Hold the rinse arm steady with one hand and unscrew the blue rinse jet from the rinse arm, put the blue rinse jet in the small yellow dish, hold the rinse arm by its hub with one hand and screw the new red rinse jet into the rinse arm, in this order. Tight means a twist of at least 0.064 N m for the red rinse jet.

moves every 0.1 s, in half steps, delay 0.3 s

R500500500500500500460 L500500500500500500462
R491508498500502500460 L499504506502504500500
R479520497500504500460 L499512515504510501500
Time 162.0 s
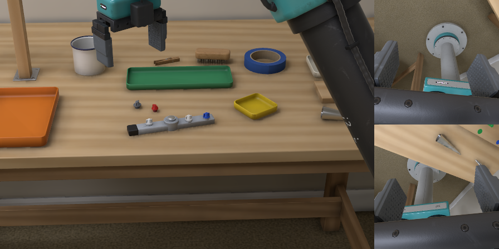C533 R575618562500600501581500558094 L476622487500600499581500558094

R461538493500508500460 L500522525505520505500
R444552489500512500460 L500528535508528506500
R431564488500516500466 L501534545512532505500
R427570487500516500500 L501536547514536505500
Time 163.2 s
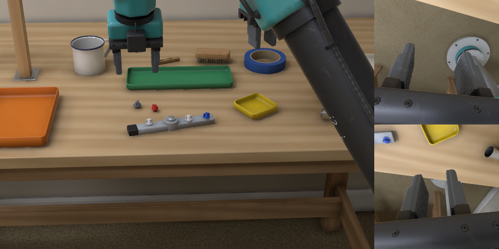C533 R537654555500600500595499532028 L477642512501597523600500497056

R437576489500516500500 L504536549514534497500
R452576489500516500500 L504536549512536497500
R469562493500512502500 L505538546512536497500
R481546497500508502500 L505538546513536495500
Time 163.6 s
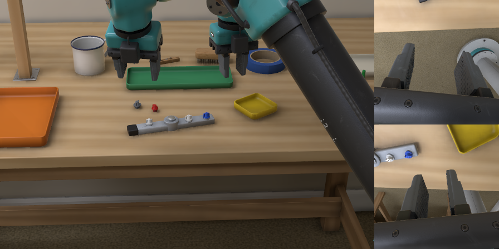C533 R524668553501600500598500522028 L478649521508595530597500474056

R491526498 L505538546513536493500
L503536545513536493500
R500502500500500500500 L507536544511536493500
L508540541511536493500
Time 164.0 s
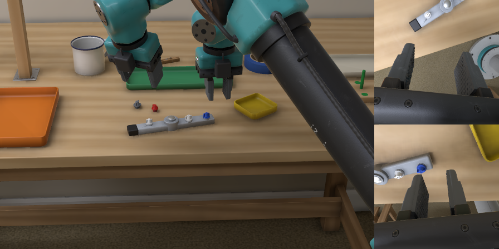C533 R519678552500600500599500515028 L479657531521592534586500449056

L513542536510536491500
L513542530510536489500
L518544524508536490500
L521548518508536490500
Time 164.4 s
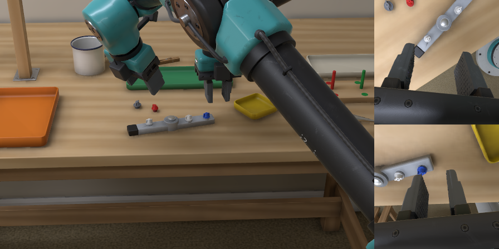C533 R519679552500600500599500515028 L481665540535587534569500427056

L524546515508534490500
L525546508505532488500
L522538505504526491500
L515528502502518493500
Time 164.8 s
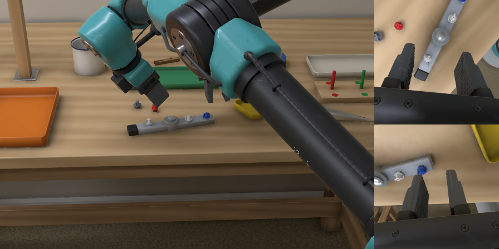C533 R519679552500600500599500515028 L486676544552582526545500410056

L507512502501510498500
L502506500
hold
L500500500
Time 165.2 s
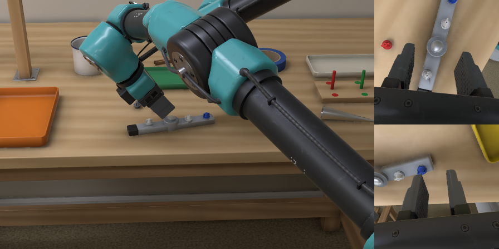C533 R519679552500600500599500515028 L488681545558579521534500406056

hold
R498500500500504500500 L507508502
R496502499500510500500 L516520504500500498491
R493504498500518500500 L522532507
R493506498500524500500 L527538508500500500493
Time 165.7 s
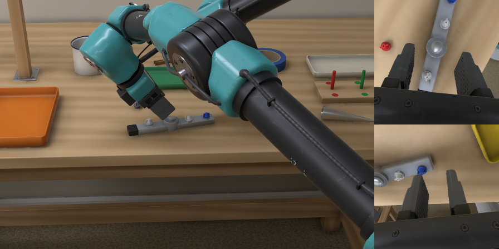C533 R518679552500600500599500513028 L489682545558579521533500406055

R491506498500528500500 L527534508
R489508497500532500500 L520524507
R488508495500534500500 L509514504
R489508497500534500500 L504506501
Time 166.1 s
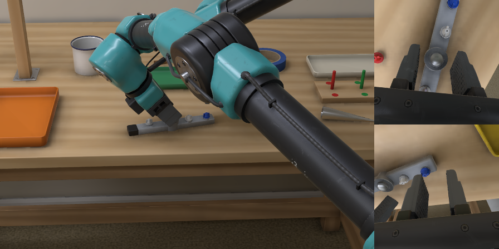C533 R517680551500600500600500494028 L495690547558579520533500406044

R489508497500534500500
R489508497500534500500
R491506496500530500500
R493506498500524500497
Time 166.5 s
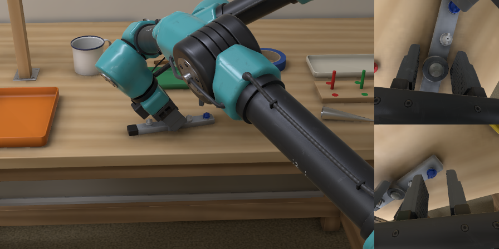C533 R514682550500600500595500469028 L496691547558579521533500406044

R496510499500516500500
R496516499
R498514499
hold
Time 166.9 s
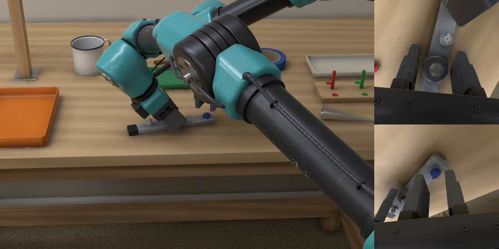C533 R513684550500600500589500454025 L496691547558579521533500406044

hold
L500500500500500500460
L500500500500500500460
L500500500500500500462
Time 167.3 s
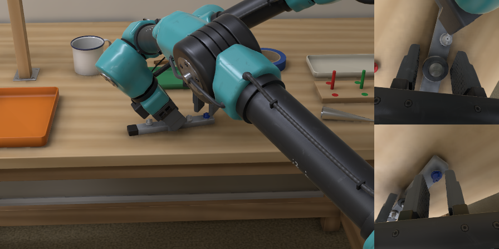C533 R513685550500600500589500454025 L496691547558579521533500406044

hold
hold
hold
R500512500502502500500
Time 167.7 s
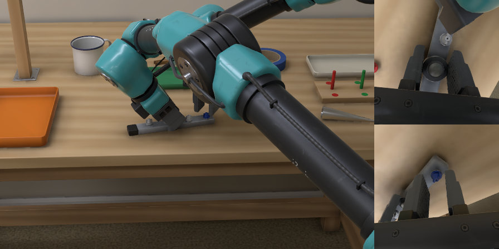C533 R513685550500600500589500454025 L496691547558579521533500406033

R500524500502502500497
R500524500
R500514500
R500508500
hold
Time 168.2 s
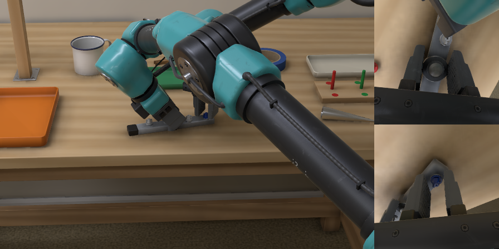C533 R513689550500600500588500453022 L496691547558579520533500406033

hold
R500500500500500500478
hold
hold
R500500500
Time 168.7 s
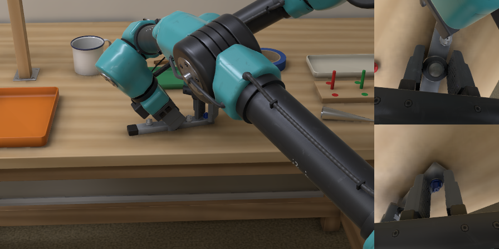C533 R513690550500600500588500453022 L496691547558579520533500406033

hold
hold
R500500500500458500500
R500500500500414500500
R500500500500398500500
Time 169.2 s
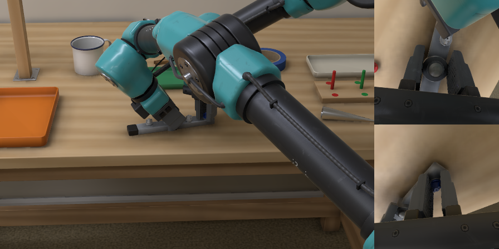C533 R513690550500600500588500453014 L496691547558579520533500406033

R500500500500398500500
R500500500498396500500
R500500500498396499500
R500500500500398500500
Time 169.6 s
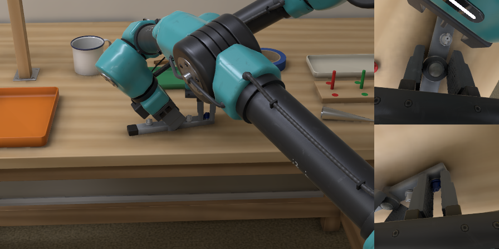C533 R513690550500600501599500511014 L496691547558579521534500406033

R500500500500398500500
R500500500500396500500
R500500500498398500500
R500500500498398500500
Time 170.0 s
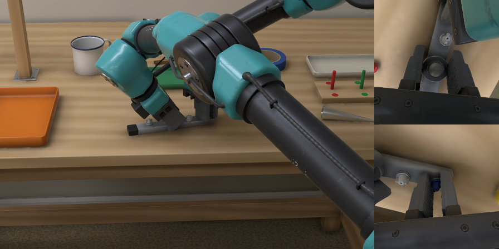C533 R513690550500600501564499577014 L496691547558579520533500406033

R500500500500398500500
R500500500500398500500 L500500500502500500500
R500500500498398500500
R500500500498398500500
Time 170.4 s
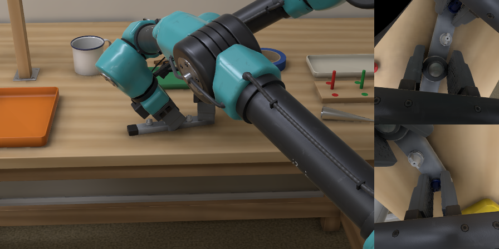C533 R513690550500600501492500600014 L496691547558579520534500406033

R500500500498396500500
R500500500500398500500 L500500500
R500500500500398498500
R500500500500398498500
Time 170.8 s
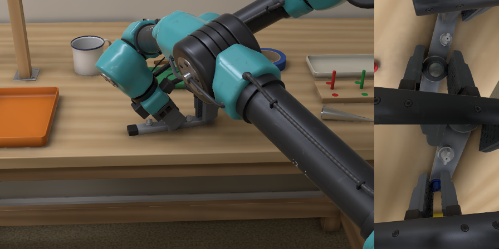C533 R513689550500600501419499558014 L496691547558579521534500406033

R500500500498398500500
R500500500498398500500
R500500500500398500500
R500500500500396500500
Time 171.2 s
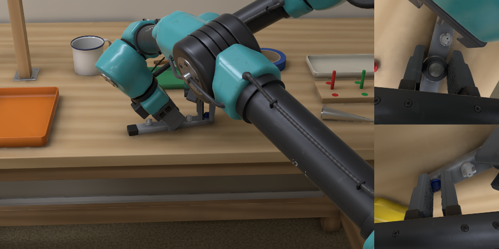C533 R513689550500600500401500486014 L496691547558579521534500406033

R500500500500404500500
R500500500498440500500
R500500500498478500510
R500500500500498500508
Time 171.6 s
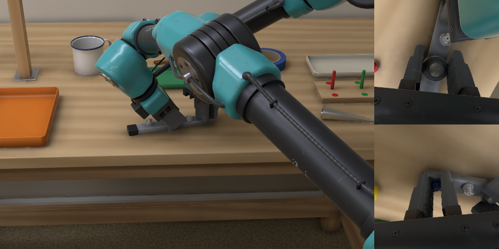C533 R513689550500600501431501428014 L496691547558579521534500406033

hold
hold
hold
hold
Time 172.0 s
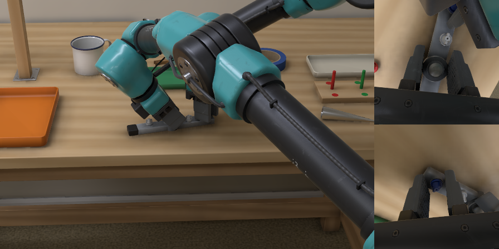C533 R513689550501600501444501417022 L496691547558579521534500406033

R500500500500542500500
R500500500500584500500
R500500500500600500500
R500500500502602500500
R500500500502602500500
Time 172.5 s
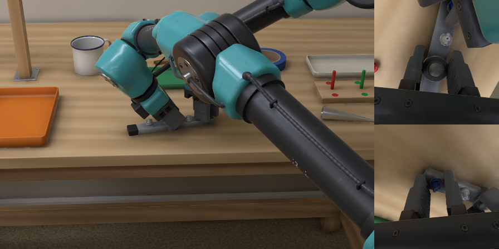C533 R513689550500600500422501438022 L496691547558579521534500406033

R500500500500604500500
R500500500500602500500
R500500500502602500500
R500500500502604500500
